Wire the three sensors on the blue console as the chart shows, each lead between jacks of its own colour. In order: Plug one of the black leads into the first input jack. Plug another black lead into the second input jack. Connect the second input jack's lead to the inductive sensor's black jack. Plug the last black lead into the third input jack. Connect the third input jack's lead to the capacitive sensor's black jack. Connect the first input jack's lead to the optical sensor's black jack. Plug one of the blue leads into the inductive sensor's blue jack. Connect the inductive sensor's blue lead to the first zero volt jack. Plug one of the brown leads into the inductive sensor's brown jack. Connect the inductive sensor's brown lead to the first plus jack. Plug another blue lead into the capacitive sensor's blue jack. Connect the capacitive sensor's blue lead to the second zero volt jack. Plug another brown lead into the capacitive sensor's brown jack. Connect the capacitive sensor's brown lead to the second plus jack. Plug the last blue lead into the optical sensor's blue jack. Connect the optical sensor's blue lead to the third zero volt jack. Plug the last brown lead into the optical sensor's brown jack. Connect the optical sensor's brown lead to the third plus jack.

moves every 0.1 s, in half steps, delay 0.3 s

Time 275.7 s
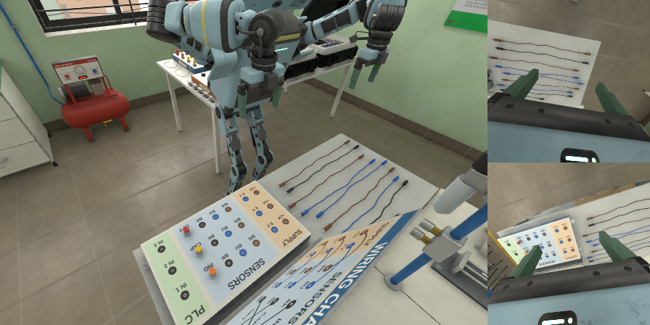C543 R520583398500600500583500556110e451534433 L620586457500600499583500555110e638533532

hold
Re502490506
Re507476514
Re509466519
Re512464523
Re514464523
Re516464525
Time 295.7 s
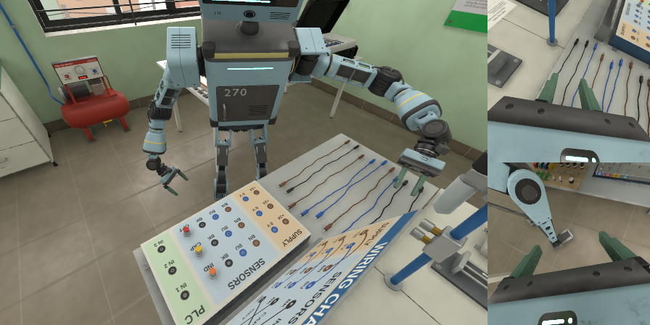C543 R418757466566573480467505406110e402645499 L638635364453565440421500561040e651590473

B517464501
B517465501
B515468501
B514470501
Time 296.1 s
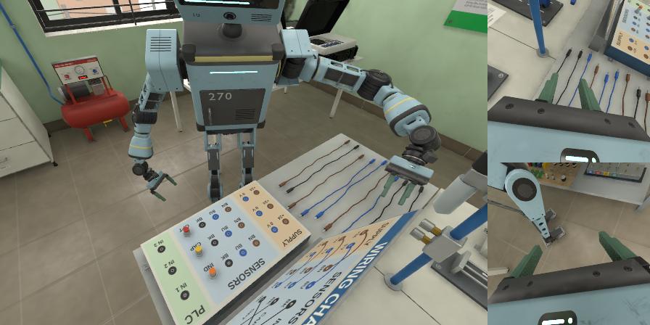C543 R403757456566573481467505406110e386645489 L623635355453565440421500561040e636590464

B513473501
B512476501
B510479501
B508482501
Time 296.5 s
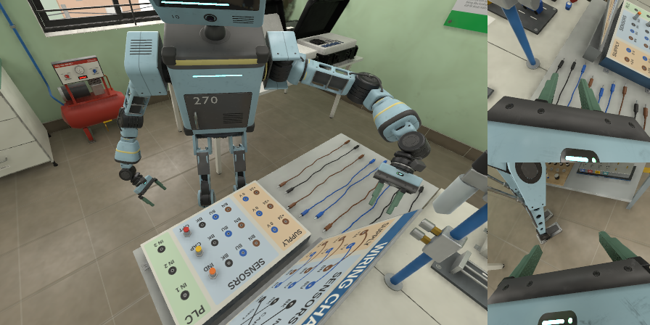C543 R390757447566573481467505406110e373645480 L610635347453565440421500561040e623590456

B506486500
B504490500
B503494500
hold
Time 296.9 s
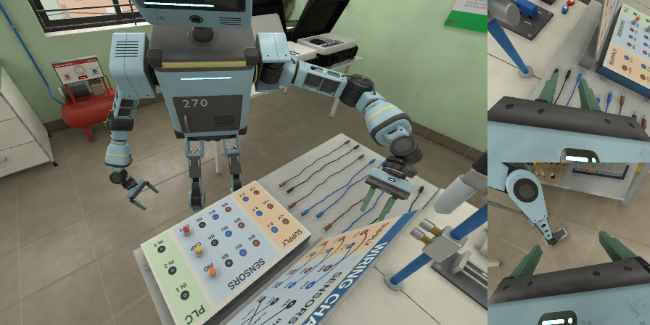C543 R381757441566573481468505405110e364645474 L602635342454565440421500561040e614590451

hold
hold
hold
hold
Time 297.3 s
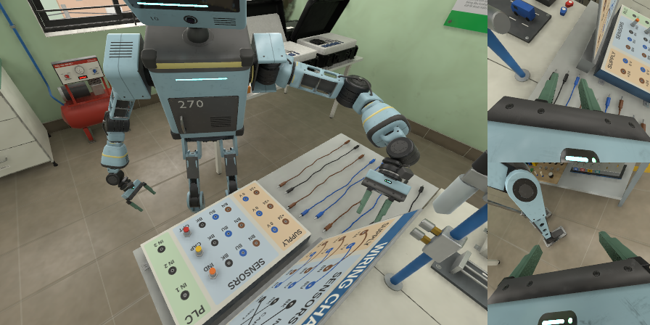C543 R378757440566573481468505405110e362645472 L599635340454565440421500561040e611590449

L491516489
L484536477500498500500
L481558463500496500500
L485572453500494500500
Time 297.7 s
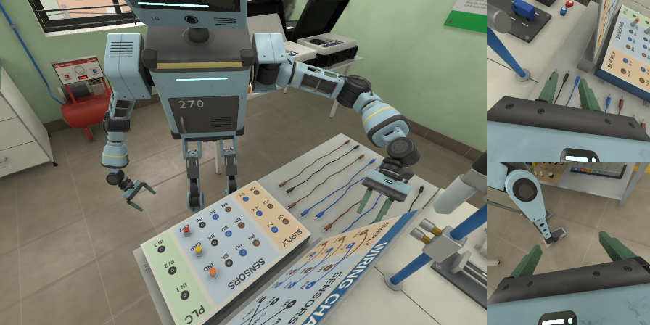C543 R379757440566573481468504405110e362645472 L599635340454565439420500561040e611591448

L496580448
L510576449498496500500
L517558461
L516542475500498498500
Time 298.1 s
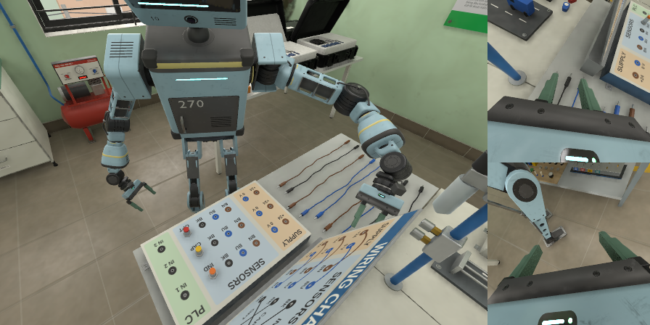C543 R379757440566573481468505405110e362645472 L596647333455565438419499559040e608596441

L511520487
hold
L502500500
hold
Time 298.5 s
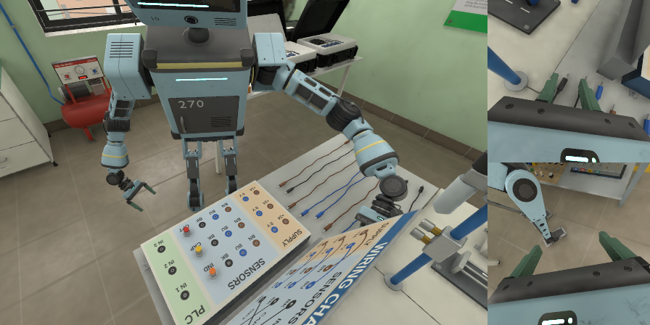C543 R379757440566573481468505405110e362645472 L598660324456564437418500557040e600604429

L500502500500500500487
L500514496500502500500
L500528494
L500532496
L502528498
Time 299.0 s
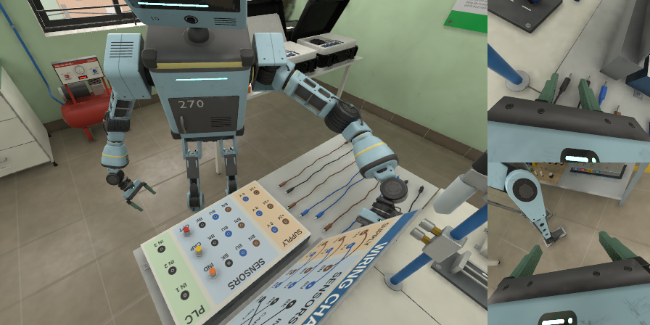C543 R378757440566573481468504405110e362645472 L599661323456565437418500557039e599605428

L502518500
L500510500
L500506500500502500500
hold
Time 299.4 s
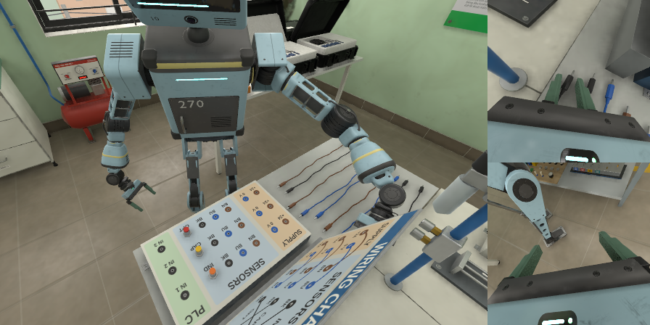C543 R379757440566573481468505405110e362645472 L599667323456564438418500558027e595608425

L500506500500500500500
L500506500500500500473
hold
hold
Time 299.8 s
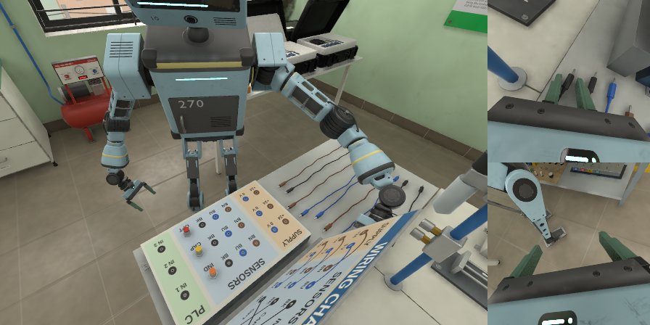C543 R378757440566573481468504405110e362645472 L599667323455564438419500558027e595609424

hold
hold
hold
hold
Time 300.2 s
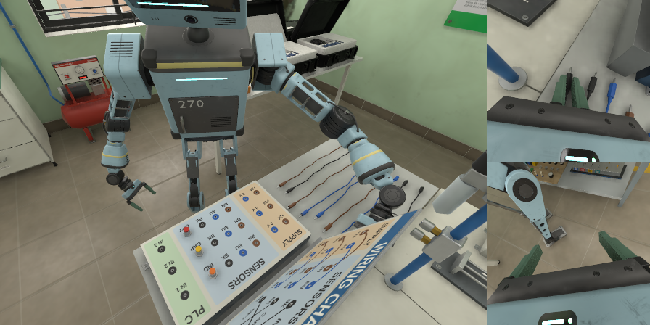C543 R378757440566573481468504405110e362645472 L599667323455564437419500558011e594609424

hold
L489488511
L478466526e546472553
L469446538495506492500
L459440549493512486500
L450440554491516483500
L440444558487522481500
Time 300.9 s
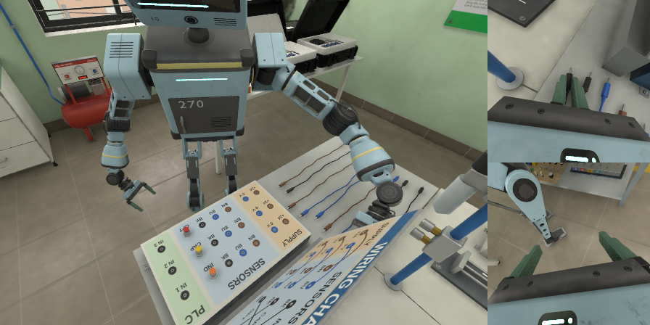C543 R379757440566573481468504405110e362645472 L596663326456564437419501559011e602604434

L429446567484526475500
L419448576484530469500
L410448583481534465500
L402450583479538461500
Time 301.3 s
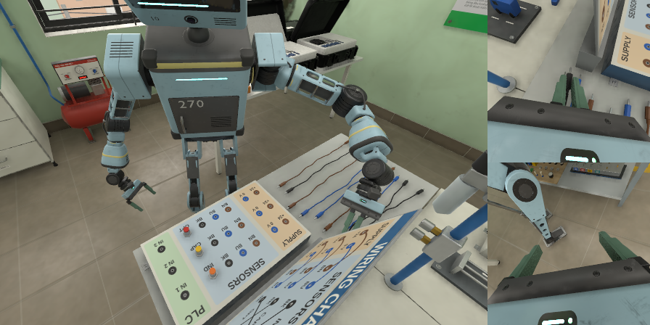C543 R378757440566573481468504405110e362645472 L587652336457565437427516567011e609596446

L399452577477540460500
L390454558477544458500
L380456533477544456500
L376464499477544456500e486520423
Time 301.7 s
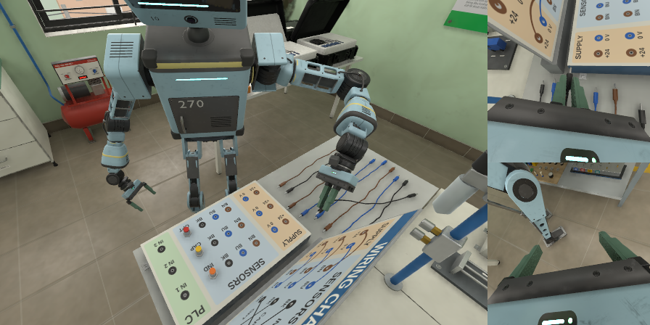C543 R378757440566573481468504405110e362645472 L568640354460567438452543577011e614587460

L376470471477546456500e474528388
L375474459479546453500e458530367
L377476457479546453500e444522362
L381476457479546455500e432508367
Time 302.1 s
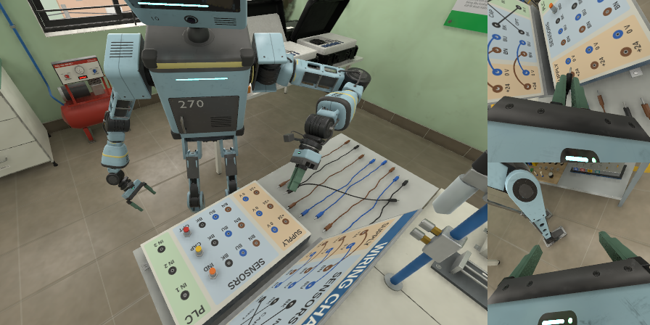C543 R379757440566573481468504405110e362645472 L543631362462569438495565576011e613587455

L381476457479546455500e420494371
L378474453479546453500e407480376
L380476447479548453500e396470387
L387476436481546457500e393462404
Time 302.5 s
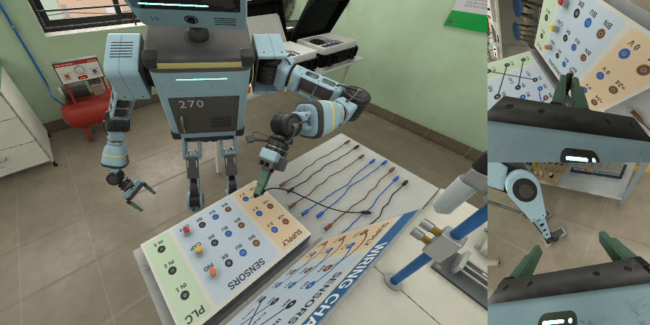C543 R379757440566573481468504405110e362645472 L513625351466572439549569554011e596591419

L398482425483544459500e392460420
L414482418483542463500e399462437
L428486417486536467500e408466453
L444490426490530473500
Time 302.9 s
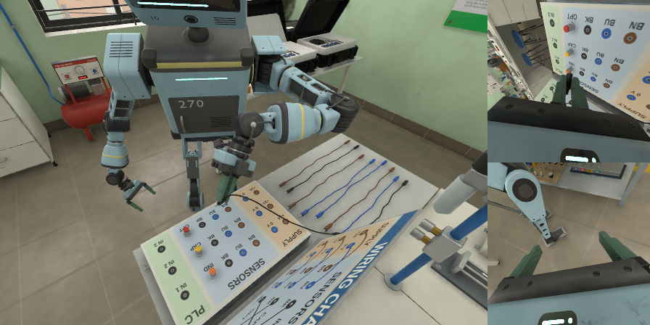C543 R378757440566573481468505405110e362645472 L490620341469573440580554525011e579586401

L453490435490524479500
L462492443493520482500
L464494448493518486500
L466492452493516486500
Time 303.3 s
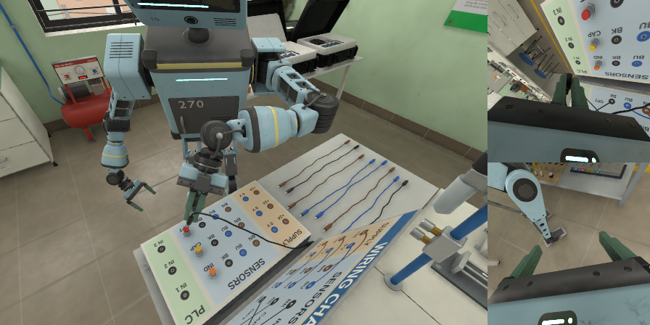C543 R378757440566573481468505405110e361645472 L472617322472575440595530494011e555577388

L467494454495516486500
L468496452495514486500
L468500450495514488500
L474508452495514488500
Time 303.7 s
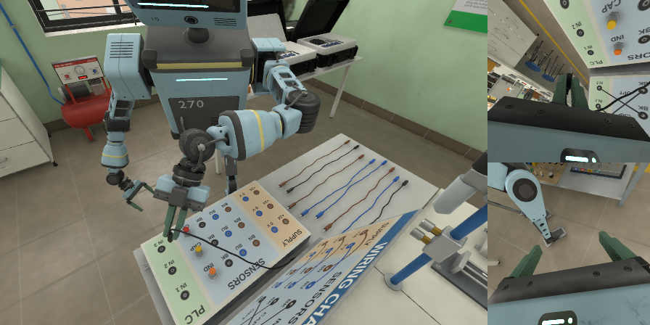C543 R378757440566573481468505405110e361645472 L464615311473576440596518479011e542576386

L483522453495514488500
L505548460495514488500e464520503
L530574470495512488500
L551592480495508492500
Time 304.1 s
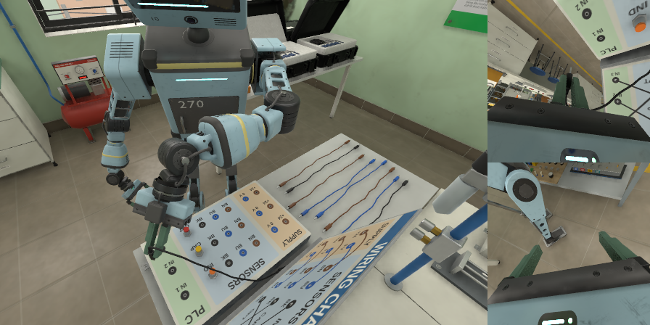C543 R378757440566573481468505405110e361645472 L458617301474577441595507468011e527577385

L560598492
L550580496
L536558497
L518530499
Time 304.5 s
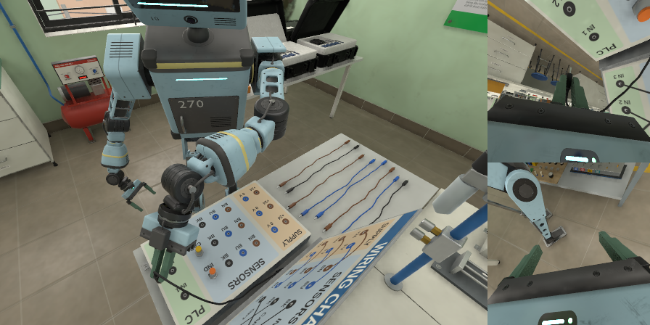C543 R378757440566573481468505405110e362645472 L463630295475577441592500461011e527583385

hold
hold
L502506504
L504514506
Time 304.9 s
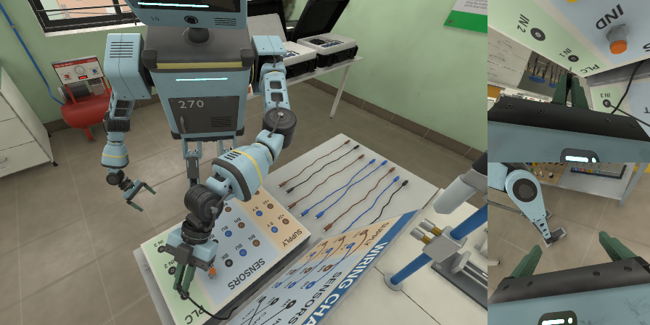C543 R379757440566573481468505405110e362645472 L471644294475576441592500461011e533591386

L504518504e504502500
L504518502
L500514502
L500514502
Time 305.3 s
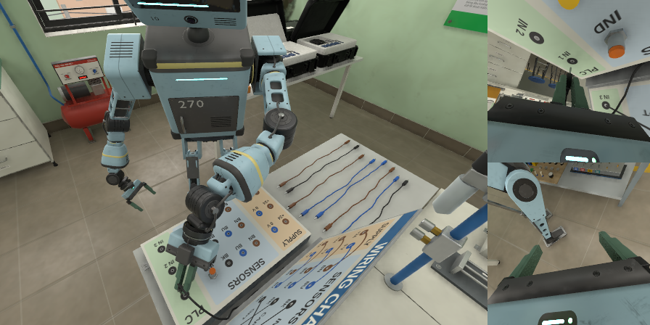C543 R378757440566573481468505405110e362645472 L471645295475576441592500461011e534592386

L500510500
hold
hold
hold
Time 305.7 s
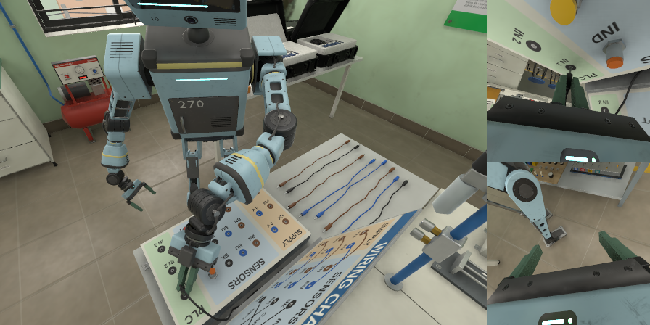C543 R378757440566573481468504405110e361645472 L472648295475576440592500461011e534593387

L500510502
L500520502
L500528502
L500530502
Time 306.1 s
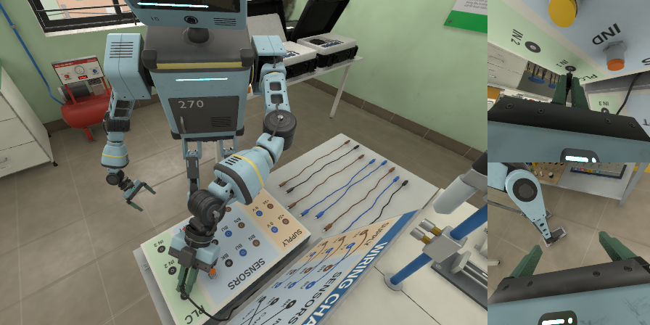C543 R378757440566573481468504405110e361645472 L472649295475576440592500461011e534593387

L502528502
hold
L500508502
L500498502
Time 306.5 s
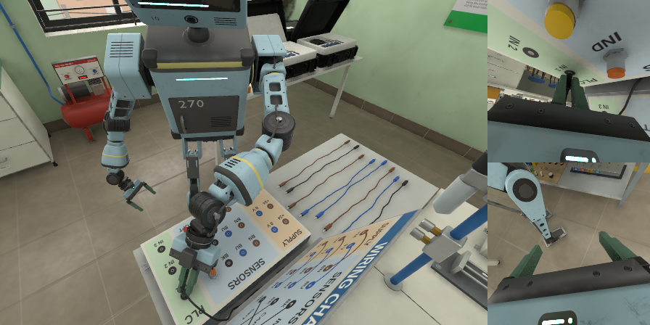C543 R378757440566573481468504405110e362645472 L472652295474575439592500461011e533595387

L500496502
hold
hold
L500490502
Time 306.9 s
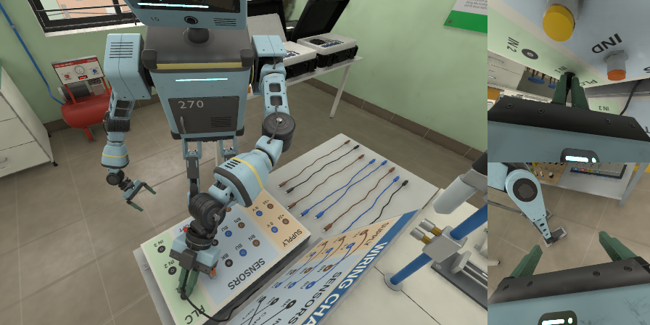C543 R379757440566573481468505405110e361645472 L472652295475576440592500461011e533595387

L500484502
L500474502
L500464502
L502448504
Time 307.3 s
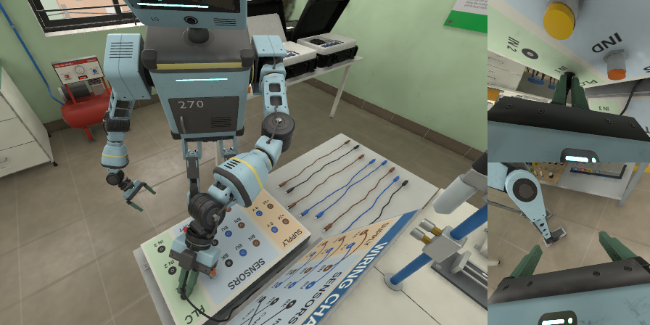C543 R378757440566573481468505405110e361645472 L472652295475577441592500461011e533595387

L504436506e522460494
L517416517e546446497
L533398536e572438503
L548396555e591440513
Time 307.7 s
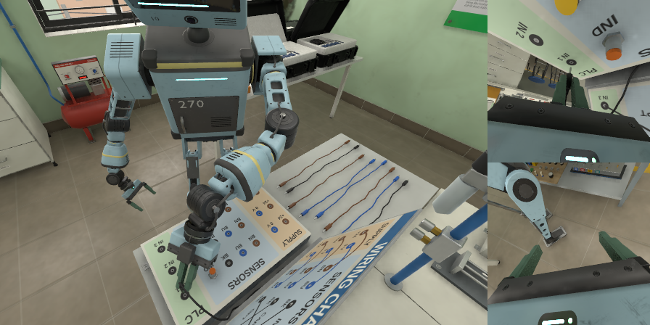C543 R378756440566573481468504405110e361645472 L472643295475576440592500461011e535591386

L557400568e600442523
L566408575e601446533
L568412579e597452541
L570414581e592454547
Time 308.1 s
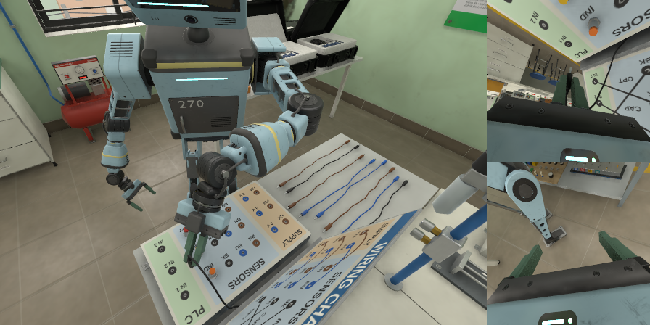C543 R378757440566573481468504405110e362645472 L480622304475576440592500461011e549579387

L572420583e588460554
L574420583502500500500e583462560
L572424583e577466565
L568432577e569472565
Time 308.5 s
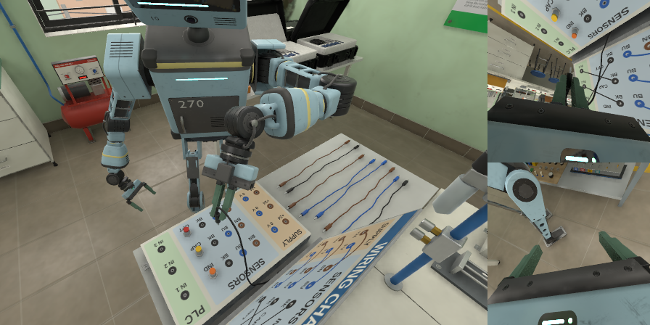C543 R379757440566573481468505405110e362645472 L497600324475576440592500461011e575566399

L561440570e556478560
L550442559
L540448547
L531450538
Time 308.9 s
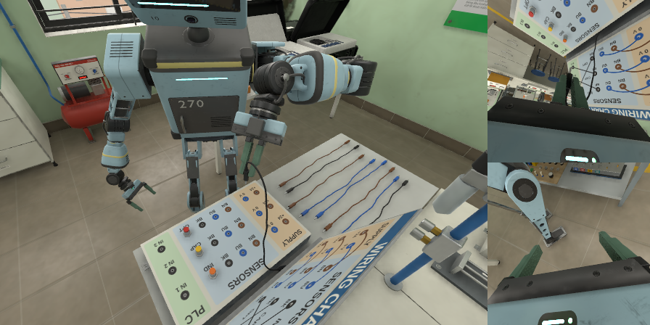C543 R379757440566573481468504405110e362645472 L512585341475576440592500461011e590559413

L526456532
L522454530
L518452529
L516450525
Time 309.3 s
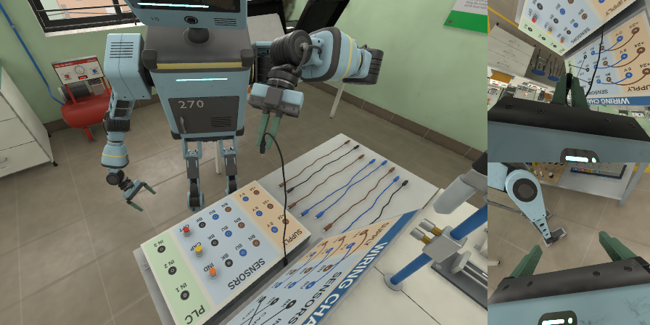C543 R378757440566573481468505405110e361645472 L519574350475576440592500461011e596556421

L514448523e503476518
L509446519e499470516
L507444518e497474510
L505448518
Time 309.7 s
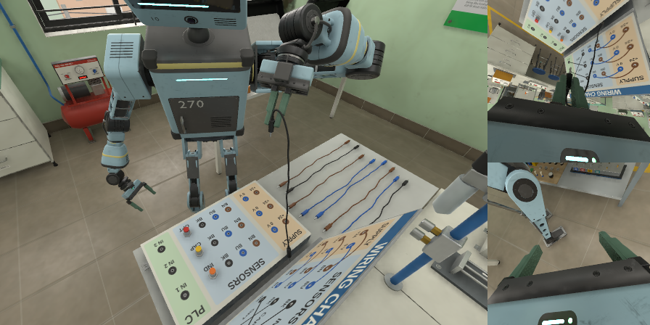C543 R378757440566573481468504405110e362645472 L523564356475576441592500461011e598553425

L503450516
L501472508
L500490502
hold
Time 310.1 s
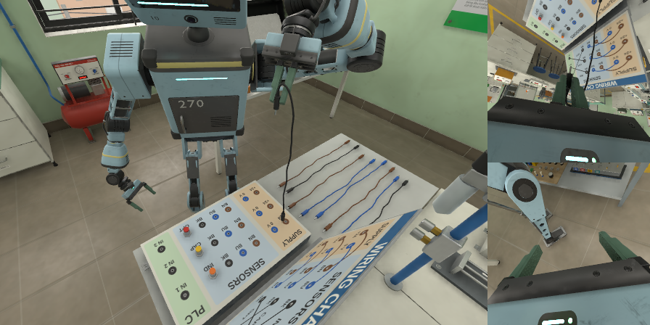C543 R378757440566573481468504405110e362645472 L524553359475576440592500461011e597548426

hold
hold
hold
hold
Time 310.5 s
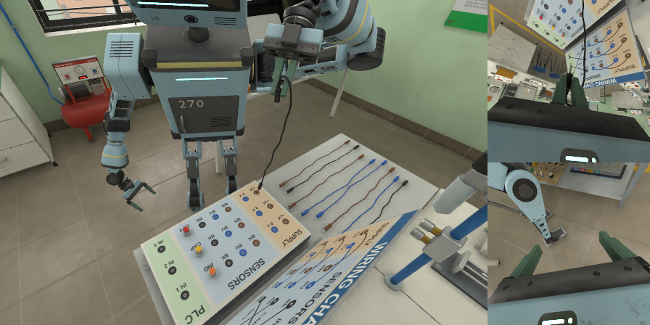C543 R379757440566573481468505405110e362645472 L524551360475576441592500461011e596547426

hold
hold
hold
hold
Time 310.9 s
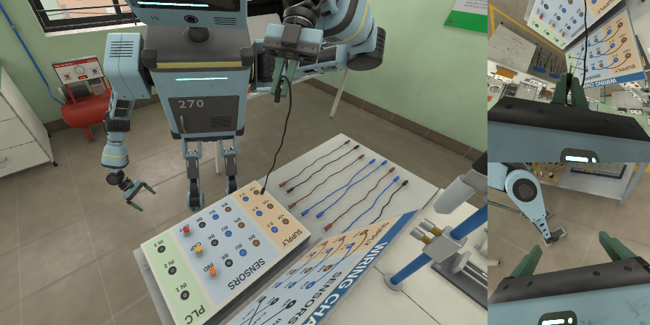C543 R379757440566573481468505405110e362645472 L524551360475576440592500461011e596547426

hold
hold
hold
hold
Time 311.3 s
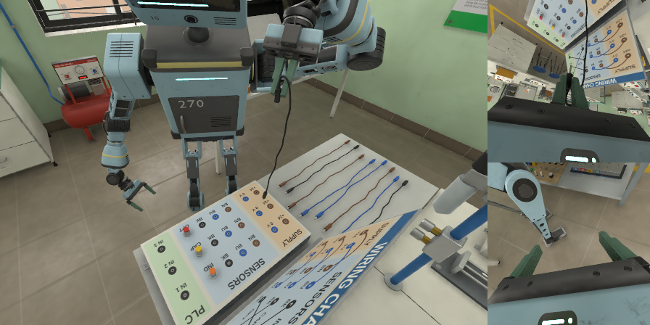C543 R378757440566573481468505405110e362645472 L524551360475576440592500461011e596547426

hold
hold
hold
hold
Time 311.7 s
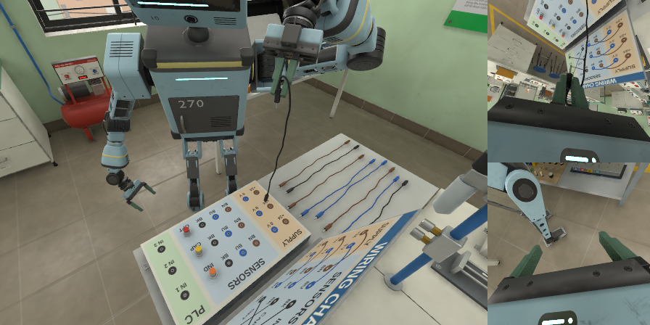C543 R378757440566573481468505405110e362645472 L524551360475576440592500461011e596547426

hold
hold
hold
hold
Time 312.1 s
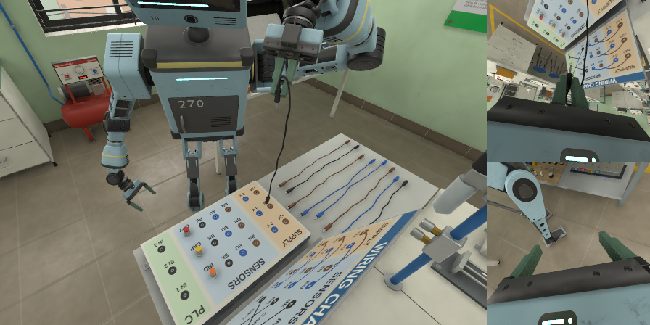C543 R378757440566573481468504405110e362645472 L524551360475576440592500461011e596547426

hold
hold
hold
hold
